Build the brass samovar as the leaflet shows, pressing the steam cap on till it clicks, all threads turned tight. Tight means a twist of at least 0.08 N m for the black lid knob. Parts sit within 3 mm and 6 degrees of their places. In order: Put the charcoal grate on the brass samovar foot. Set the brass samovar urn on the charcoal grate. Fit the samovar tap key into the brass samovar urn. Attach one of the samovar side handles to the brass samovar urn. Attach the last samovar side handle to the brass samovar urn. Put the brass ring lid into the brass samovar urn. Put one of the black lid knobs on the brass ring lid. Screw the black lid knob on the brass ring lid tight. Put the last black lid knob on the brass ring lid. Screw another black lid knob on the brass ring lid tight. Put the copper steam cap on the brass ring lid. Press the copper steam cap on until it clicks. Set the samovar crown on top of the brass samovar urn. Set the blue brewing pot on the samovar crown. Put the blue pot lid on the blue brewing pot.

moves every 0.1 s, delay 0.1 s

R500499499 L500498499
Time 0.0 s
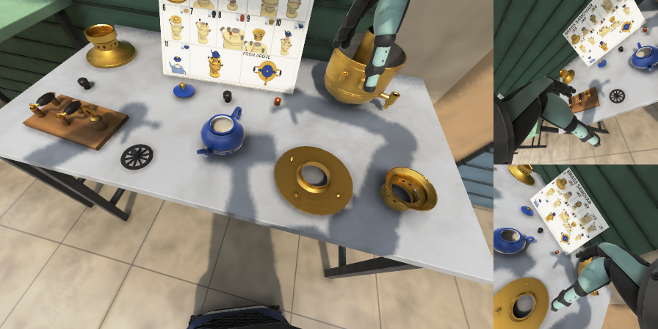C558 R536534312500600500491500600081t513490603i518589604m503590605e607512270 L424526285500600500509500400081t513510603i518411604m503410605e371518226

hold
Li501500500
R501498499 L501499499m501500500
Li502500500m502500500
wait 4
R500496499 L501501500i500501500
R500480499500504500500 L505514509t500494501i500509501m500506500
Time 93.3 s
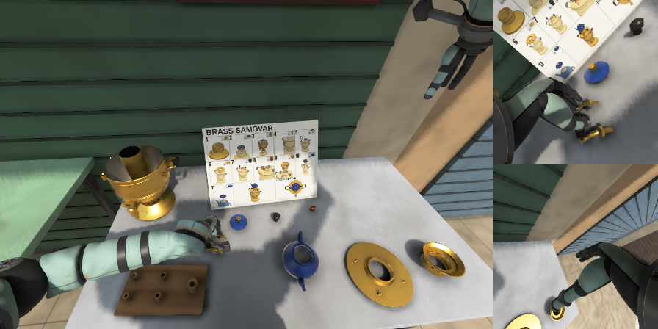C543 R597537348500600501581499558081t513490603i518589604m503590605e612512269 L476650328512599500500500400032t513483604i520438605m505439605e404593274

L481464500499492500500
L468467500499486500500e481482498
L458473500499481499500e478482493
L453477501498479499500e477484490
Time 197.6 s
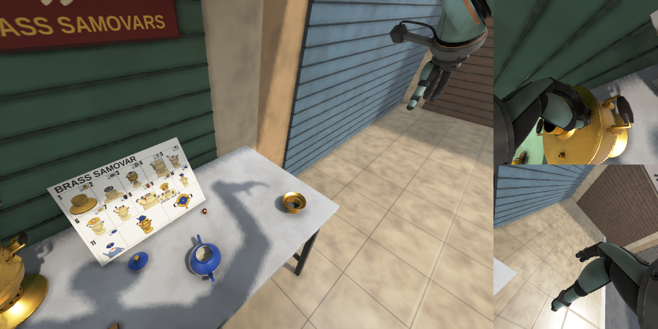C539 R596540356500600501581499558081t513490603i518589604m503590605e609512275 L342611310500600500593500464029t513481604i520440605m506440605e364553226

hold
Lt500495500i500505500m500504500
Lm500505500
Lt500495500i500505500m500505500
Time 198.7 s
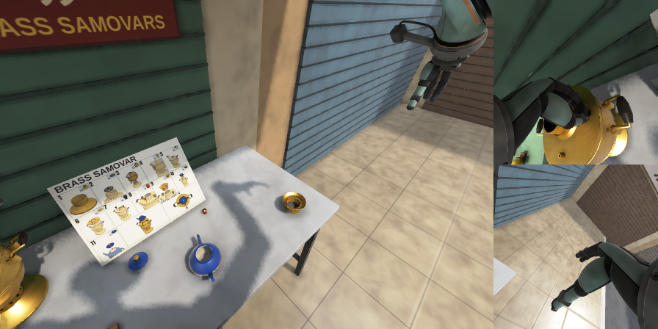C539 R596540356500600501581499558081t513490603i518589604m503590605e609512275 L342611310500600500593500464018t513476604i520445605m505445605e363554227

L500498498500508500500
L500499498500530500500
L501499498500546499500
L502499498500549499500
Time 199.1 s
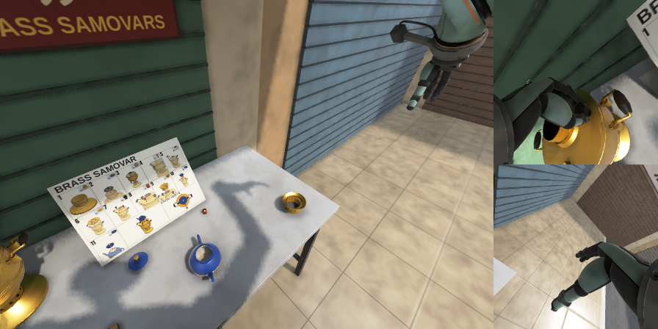C539 R596540356500600501581499558081t513490603i518589604m503590605e609512275 L342612310500600499578499438018t513476604i520446605m505445605e363550224

L500499499501547500500
L499498500501547501500e498528489
L498498500501547500500
L498498498500549499500
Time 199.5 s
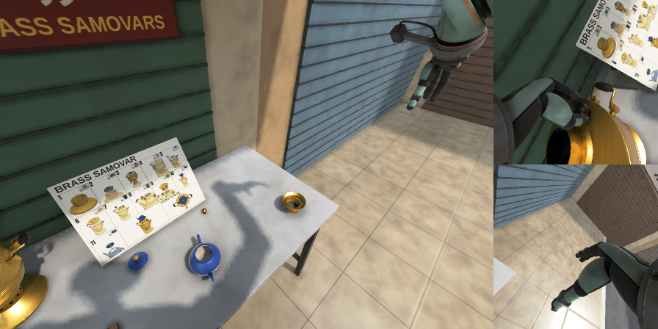C539 R596540356500600501581500558081t513490603i518589604m503590605e609512276 L341611310500600499518499402018t513476604i520446605m505446605e363549219

L500498499501553500500
L502499499501556500500
L503499499500556500500
L503498500500541500500t497485495m500506498
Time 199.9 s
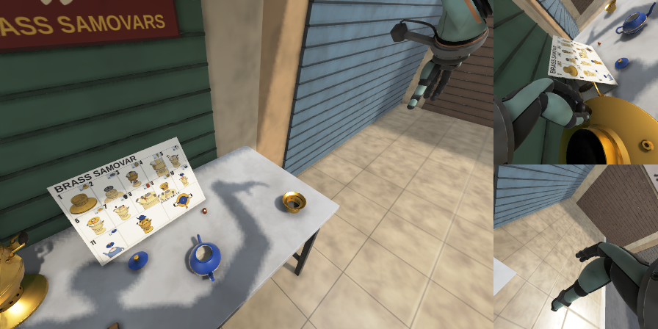C539 R596540356500600501581499558081t513490603i518589604m503590605e609512275 L341611309500600500442500419017t516476604i520445605m505447605e365567228

L502498500500519500500
L501498499t493485495i499509497m500504498
hold
hold
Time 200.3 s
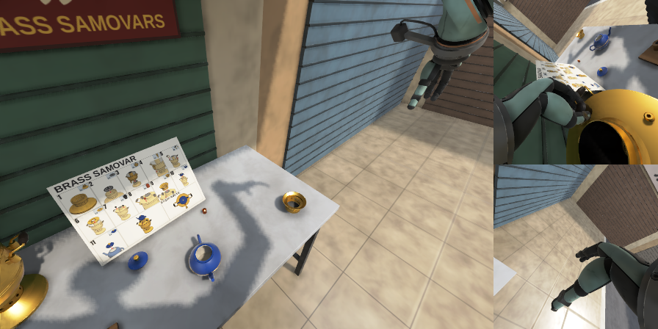C539 R596540356500600501581499558081t513490603i518589604m503590605e609512275 L342611310500600501422501437017t518476604i520445605m505447604e367569241

Lt492485495
hold
L501497500
Lt491485495i499509498
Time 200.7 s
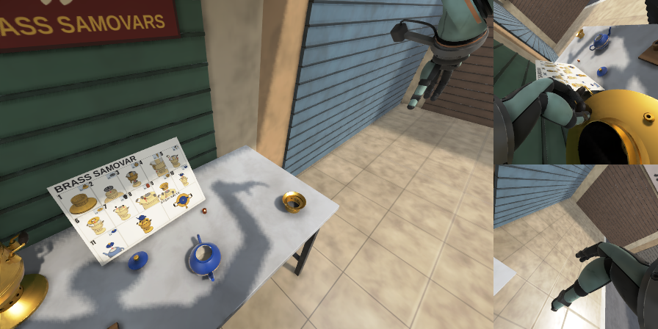C539 R596540356500600501581499558081t513490603i518589604m503590605e609512275 L342611310500600500423500437017t517476604i520445605m505447604e367569241

hold
hold
Lt495490497i499506498m500503499
Lt498497499i500502499m500501499
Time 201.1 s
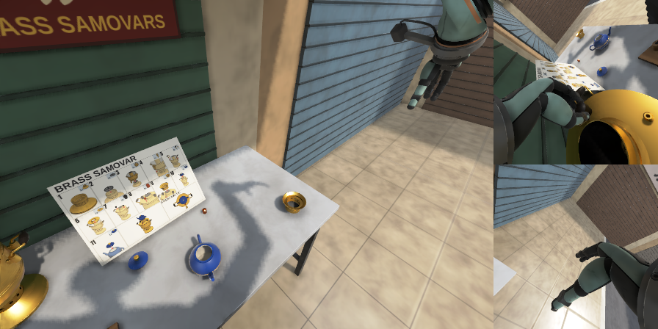C539 R596540356500600501581499558081t513490603i518589604m503590605e609512275 L342611310500600500423500437018t516476604i520445605m505447605e367569241

Lt501500500i500499500m500499500
Lt500501500i500498500
Lt500501500i500498500m500498500
Lt499502500i500497500m500497500
Lt499502500m500497500
hold
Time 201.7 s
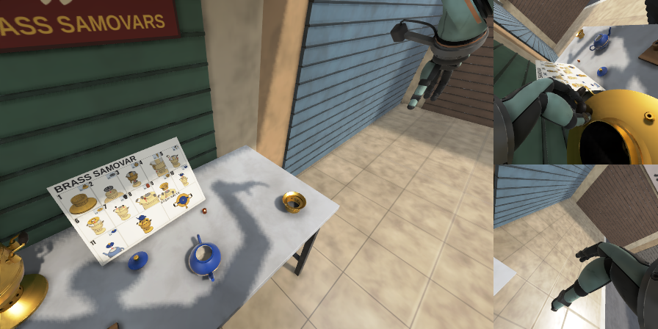C539 R596540356500600501581499558081t513490603i518589604m503590605e609512275 L342611310500600500422500437023t517479605i520442605m505444604e367569241

Lm500498500
Lt498501500
L501498499500497500500t497501500m500498501
L501498498500482500500
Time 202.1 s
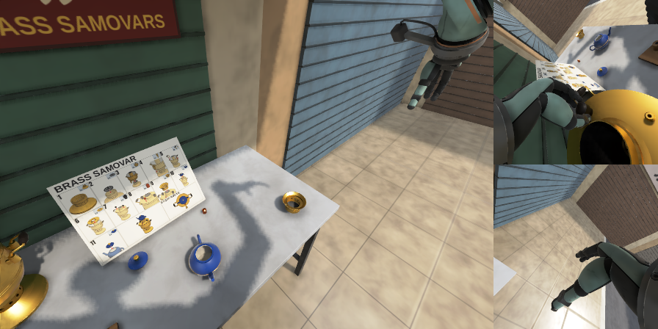C539 R596540356500600501581499558081t513490603i518589604m503590605e609512275 L342611310500600500423500436027t516480605i520440605m505441605e367569241

L501498498500468500500t498501500
L501498498500462500500
L501498499501465500500
L502498499501479500500
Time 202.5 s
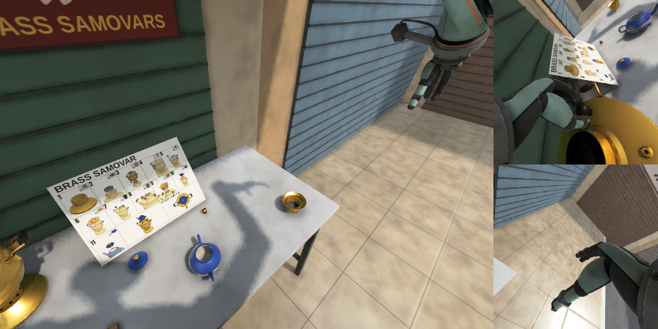C539 R596540356500600501581499558081t513490603i518589604m503590605e609512275 L342611310500600499454499411028t513481605i520440605m505440605e365567228

hold
L501499500
hold
Lt499496500i500504500m501504500
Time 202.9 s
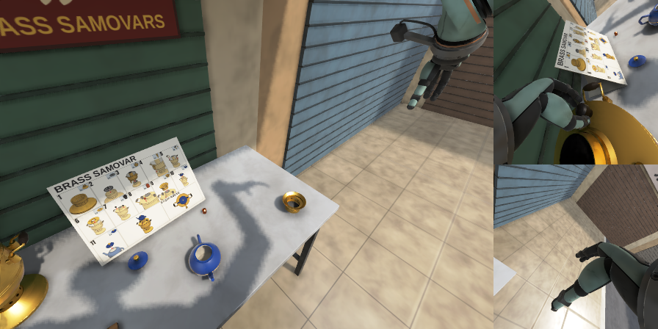C539 R596540356500600500581499558081t513490603i518589604m503590605e609512275 L342611310500600500471500404028t513481605i520440605m505440605e364564223

Lt499495500i500505500m501505500
Lt500495500i500505500m500506500
Lt500501500i500506500m500506500
Lt500501500i500502500m500506500
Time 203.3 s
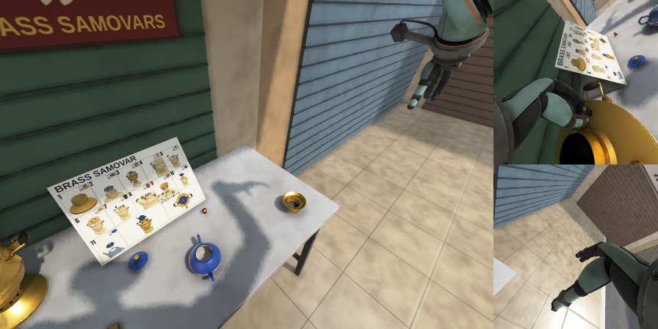C539 R596540356500600501581499558081t513490603i518589604m503590605e609512275 L342611310500600500471500404021t513479605i520445606m505445606e364564223

Lt501493498i499503499m500503498
Lt502481495i499506498m499505497
Lt502474491i498509496m499508495
Lt502480494i499508497m500507497
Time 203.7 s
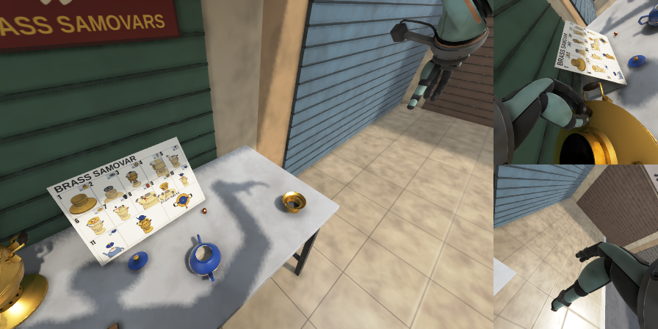C539 R596540356500600501581499558081t513490603i518589604m503590605e609512275 L342611310500600500471500404018t513478604i520447605m505448605e364564223

Li498509497
L501498500500504500500t502481494i498510497m500508497
L501498499500518500500
L500498499500531500500
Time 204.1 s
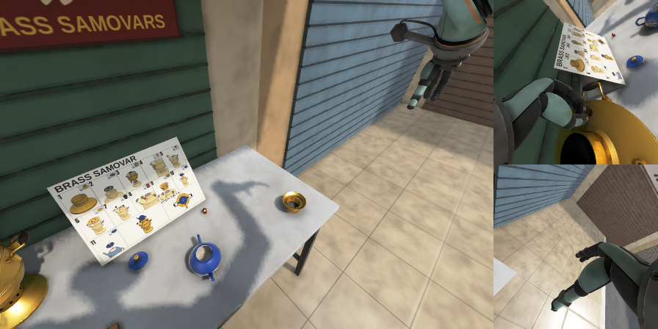C539 R596540356500600501581499558081t513490603i518589604m503590605e609512275 L342611310500600500465500406017t514477604i520446605m505448605e364565224

L500498500500537500500t500478492i499511496m499509496
L501498500500536501500t498476491i499513496
L502498499500522501500t495475490i498515495m500509496
Lm500507497
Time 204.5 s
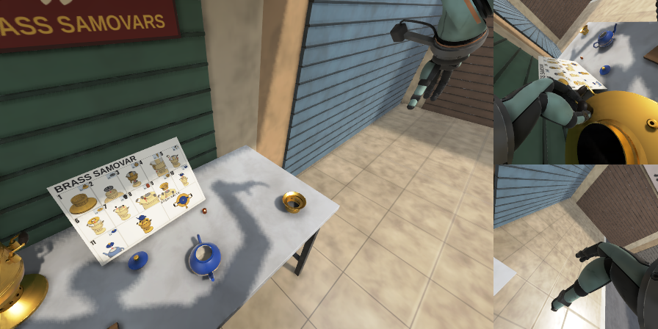C539 R596540356500600501581499558081t513490603i518589604m503590605e609512275 L342611310500600500424500435016t520476604i520445605m505451604e367569239

L501497499500502500500t492475490
Lt491476490
hold
Lt494483494i499511497m500504498
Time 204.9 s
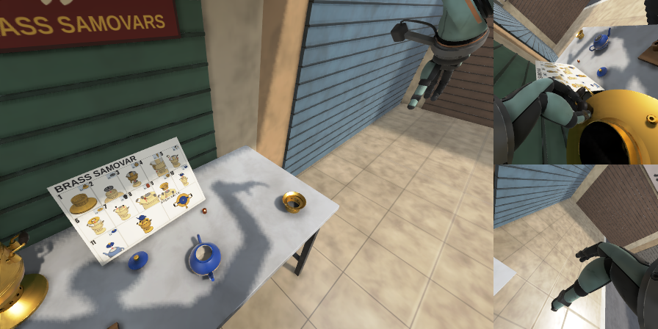C539 R596540356500600501581499558081t513490603i518589604m503590605e609512275 L342611310500600500422501437015t520476604i519444605m505451604e367569242

Lt498495499i500503499m500501499
Lt500501500i500499500m500499500
L501498499t500501500i500499500m500498500
Lt499501500i500498500m500498500
Lt499502500i500498500m500497500
Lt498504500i500496500m500493501
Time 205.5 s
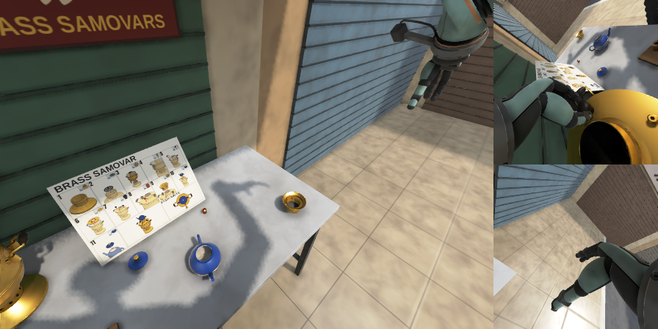C539 R596540356500600501581499558081t513490603i518589604m503590605e609512275 L342611310500600500422500437020t520478604i519443606m505449604e367569241

Lt495504500i500498500m500493501
Lt494502500i501499500
Lt495501500m501497500
Lt496500500
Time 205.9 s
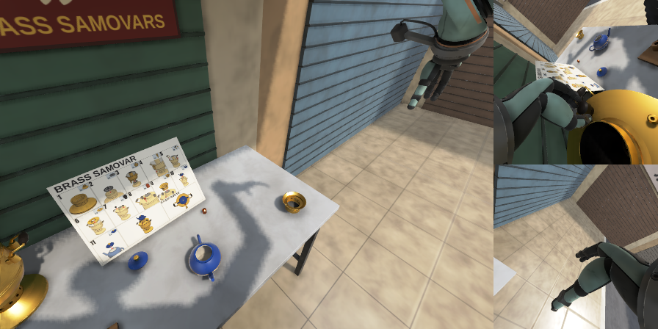C539 R596540356500600501581499558081t513490603i518589604m503590605e609512275 L342611310500600500422500437028t516481604i519440606m505442605e367569241

L501498497t498500500
L502498497500496500500
L502498497500482500500
L501499498500468500500
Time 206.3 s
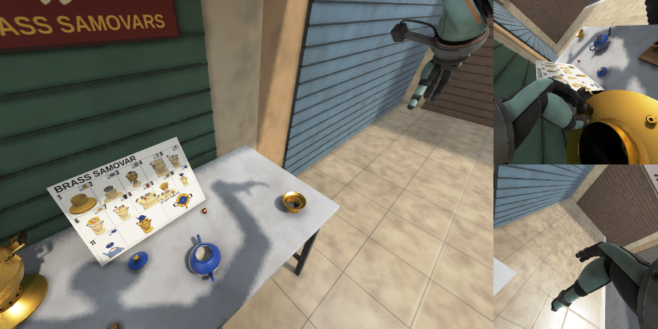C539 R596540356500600501581499558081t513490603i518589604m503590605e609512275 L342611309500600500424500435028t512481604i520440606m506440605e367569240

L501498498500462500500e493487460
L501498498501465500500
L502498499501479500500
L502498500501493500500
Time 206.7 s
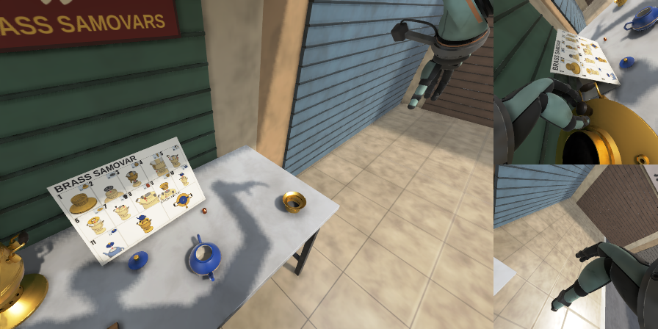C539 R596539356500600501581499558081t513490603i518589604m503590605e609512275 L342611309500600500465500406029t512481604i520440606m506440605e364564224

hold
hold
hold
hold
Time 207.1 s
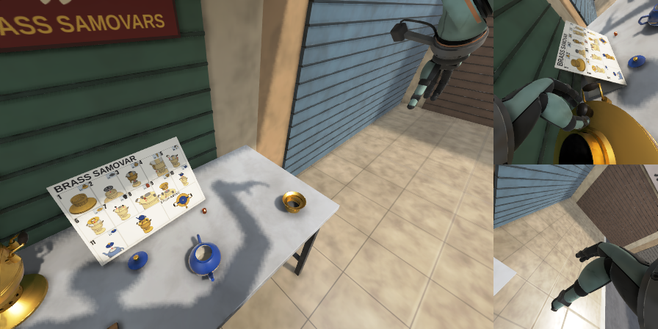C539 R596540356500600500581499558081t513490603i518589604m503590605e609512275 L342611309500600500471500404029t512481604i520440606m506440605e364563222

L501498497
hold
hold
Li500502500
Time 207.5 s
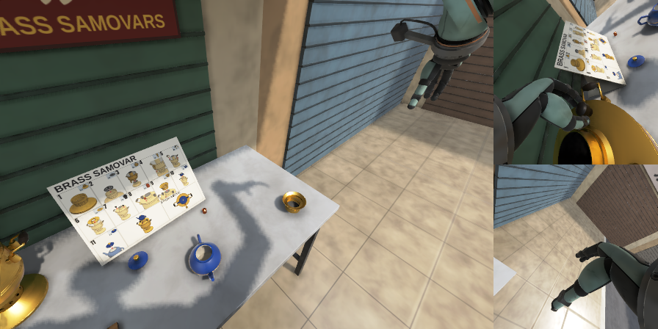C539 R596540356500600501581499558081t513490603i518589604m503590605e609512275 L342611309500600500471500404029t512481604i520440606m506440605e364563221

L502499498t500495500i500506500m500505500
L502498497i500506500
L502498497i500506499
Li500502499m500505500
L501498499t501496499i499504499m500502499
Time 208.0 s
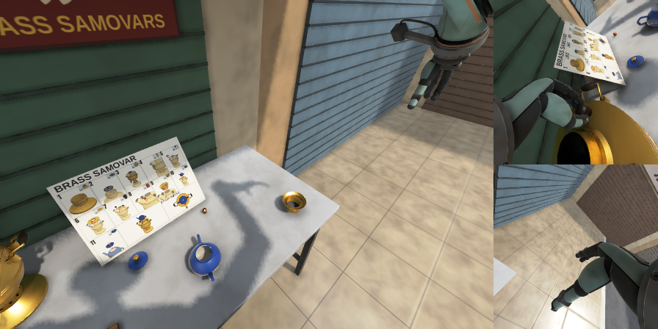C539 R596540356500600501581499558081t513490603i518589604m503590605e609512275 L343611308500600500471500404021t512478605i520444606m506444605e364562221

Lt502486496i499508498m499505498
Lt503477492i498512497m499509496
L501498499500503500500t503475491i498513496m499510496
L501498499500516500500i498514496m500511496
L501498499500531500500t503476491i498515495
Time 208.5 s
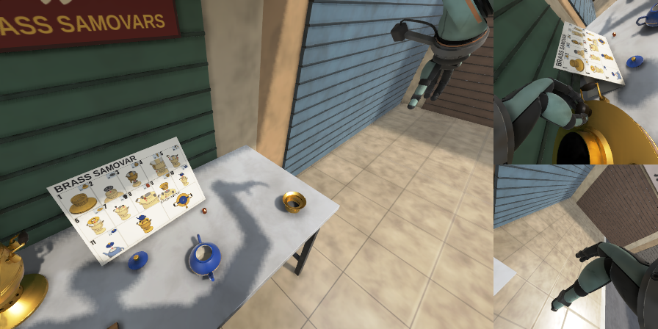C539 R596540356500600501581499558081t513490603i518589604m503590605e609512275 L343611308500600500469500405017t513476604i520446606m505447605e364563221

L501498500500538500500
L501498500500536500500t499476491m500509496
L501498500500523501500t495476490m500507496
hold
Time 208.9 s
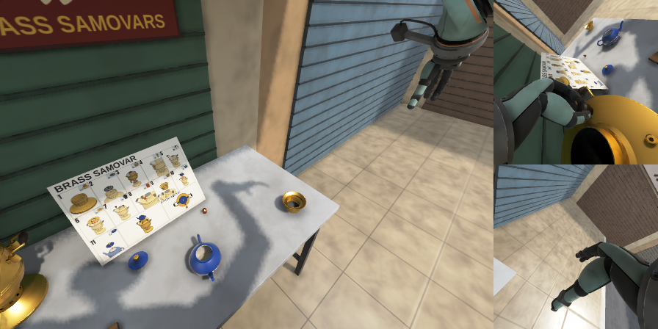C539 R596540356500600501581499558081t513490603i518589604m503590605e609512275 L343611308501600500427501431016t520476604i521445606m505450604e366568236

Lt490476490m500505497
hold
Lt496482494i498512496m500504498
Lt497494499i499504499m500502499
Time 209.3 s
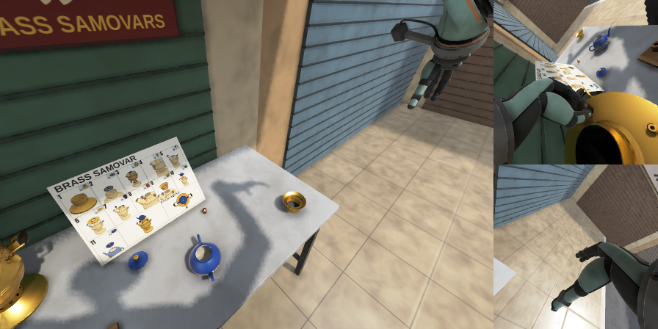C539 R596540356500600501581499558081t513490603i518589604m503590605e609512275 L343611309500600501423500437016t521476604i521445606m505450604e366569238

L501498499500501500500t500501500i500499500m500499500
Lt499501500
L500498499t499502500i500498500m500498500
Lt499502500i500498500m500497500
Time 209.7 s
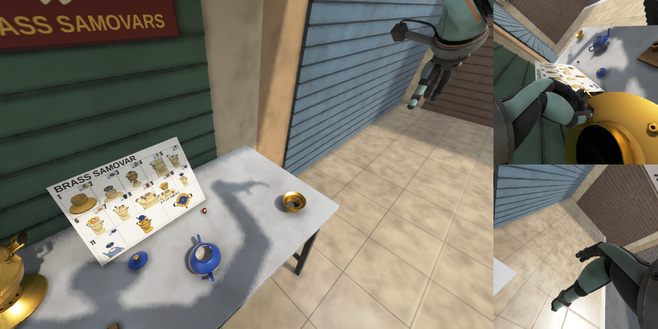C539 R596540356500600501581499558081t513490603i518589604m503590605e609512275 L343611308500600501422501437019t523478604i521443606m505449604e366568238

Lt497505500i500495499m500494500
Lt494504500i500496499m500494501
Lt493502500i500498500m500495501
Lt493501500m500497501
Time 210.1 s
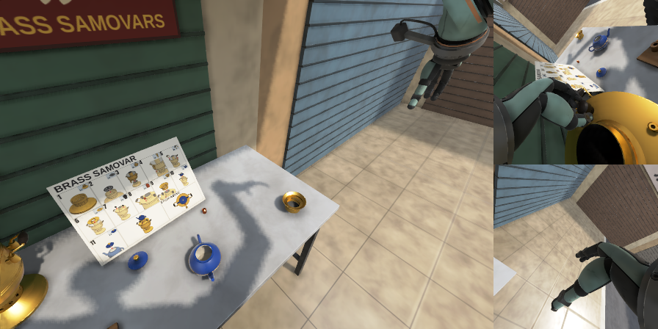C539 R596540356500600501581499558081t513490603i518589604m503590605e609512275 L343611308500600500422500437028t519481604i521439605m505443605e366568238

Lt494501500
Lt495501500m500499500
Lt496501500m500499500
Li499501499
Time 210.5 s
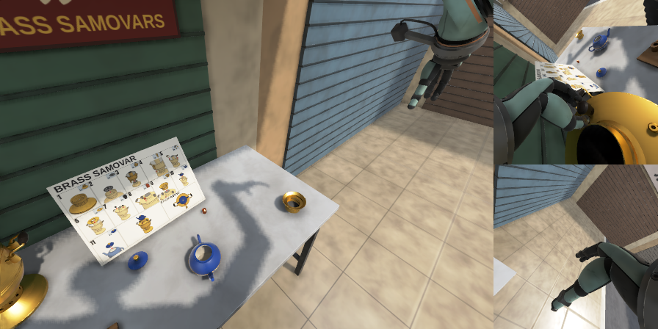C539 R596540356500600501581499558081t513490603i518589604m503590605e609512275 L343611308500600500422500437028t512481604i521439606m505440605e366568238

hold
L501499498t498502501
L503499497t499502501
L504499495t500502501
hold
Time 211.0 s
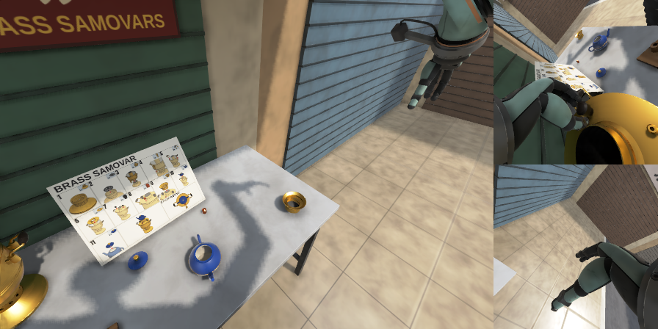C539 R596540356500600501581499558081t513490603i518589604m503590605e609512275 L343611308500600500422500437029t510482605i520440605m505440605e366568237

L502498498t502501500
hold
Lt502500500
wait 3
L501498500
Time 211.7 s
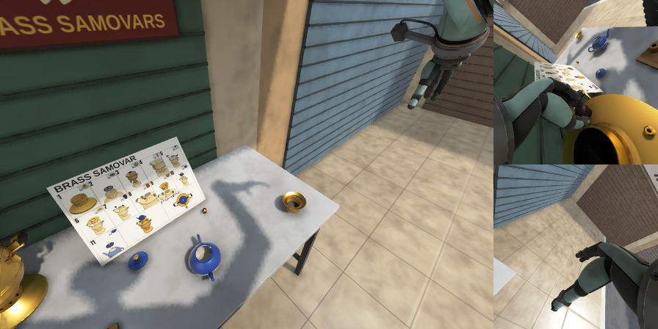C539 R596540356500600501581499558081t513490603i518589604m503590605e609512275 L344611307500600500422500437029t512482605i520440605m505440605e366568236

hold
hold
hold
L501487498t500505499i500494500m500495500
L503476499500499500500t500506499m500493500
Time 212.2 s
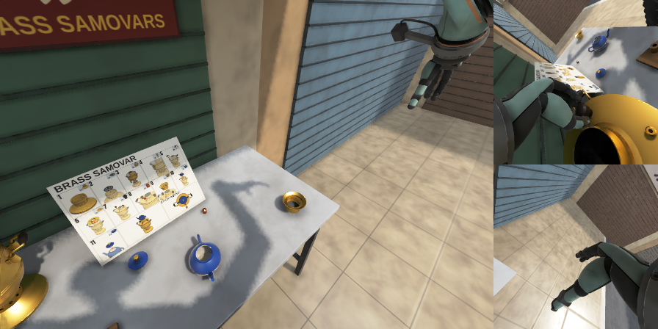C539 R596540356500600501581499558081t513490603i518589604m503590605e609512275 L344611308500600500422500437029t512482605i520440605m505440605e366568237

L516477500500493500500t500505500
L530485502500487500500i500498500
L540498502500481500500
L546510503500477500500
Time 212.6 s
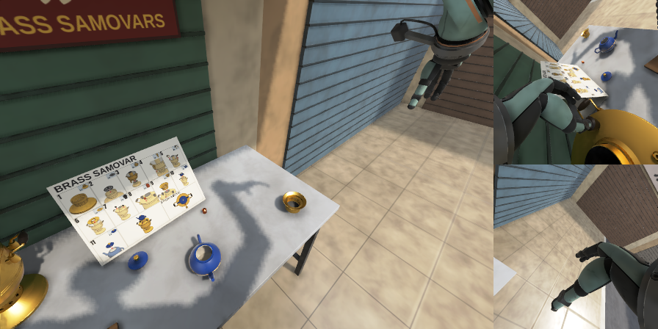C539 R596540356500600501581499558081t513490603i518589604m503590605e609512275 L350603308500600500429500430041t512488605i520434605m505433605e364564229

L546516504500475499500
L543518504501475499500
L540519502501475500500
L538521498501474500500
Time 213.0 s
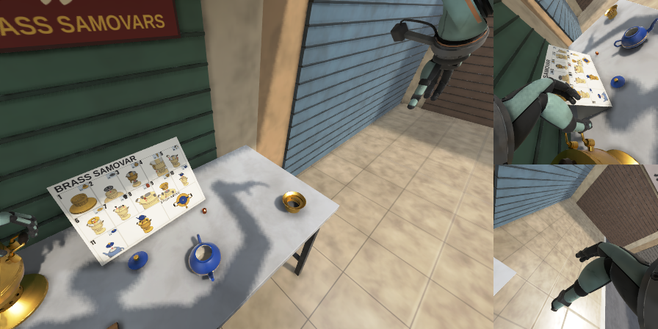C539 R596540356500600501581499558081t513490603i518589604m503590605e609512275 L369610310499600499459499409042t512488605i520434605m505433605e363559218

L533523493501474499500
L528525487501475499500
L519526481501475499500
L508526476501475499500
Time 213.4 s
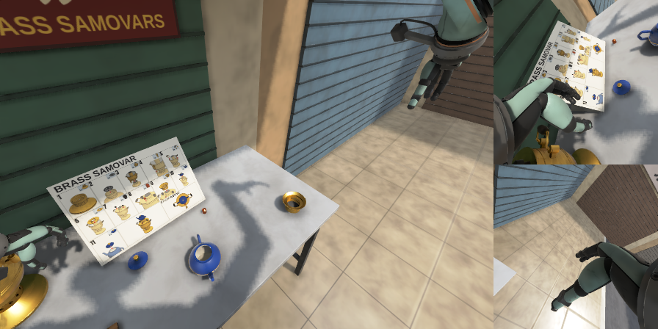C539 R596540356500600501581499558081t513490603i518589604m503590605e609512275 L383620308499600499497499400042t512488605i520434605m505433605e363553217

L497525472500474499500
L489522470500474500500
L483520469500474500500
L480519469500474500500
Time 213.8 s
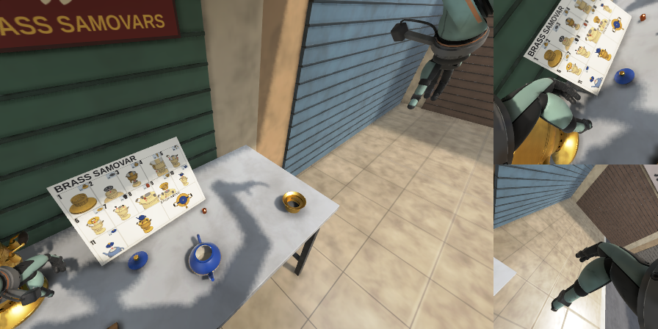C539 R596540356500600501581499558081t513490603i518589604m503590605e609512275 L383632296500600500535500406042t512488605i520434605m505433605e365564209

L478520468500474501500
L477522466500475501500
L477524465500476500500
L477527467499477500500
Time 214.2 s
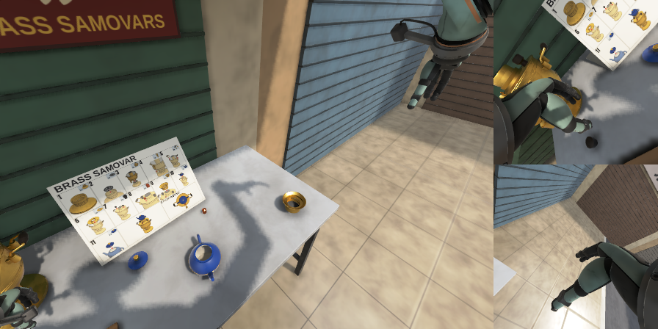C539 R596540356500600501581499558081t513490603i518589604m503590605e609512275 L374641282500600500568500427042t512488605i520434605m505433605e368572197

L482529474499481500500
L488528482499487500500
L495517491500493501500
hold
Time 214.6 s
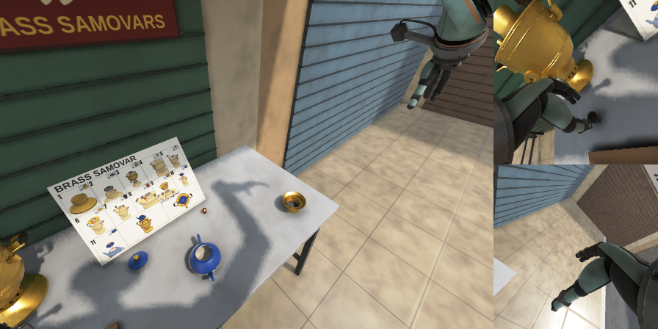C539 R596540356500600501581499558081t513490603i518589604m503590605e609512276 L366654271501600500586499448042t512488605i520434605m505433605e374582190

hold
hold
hold
L499511499
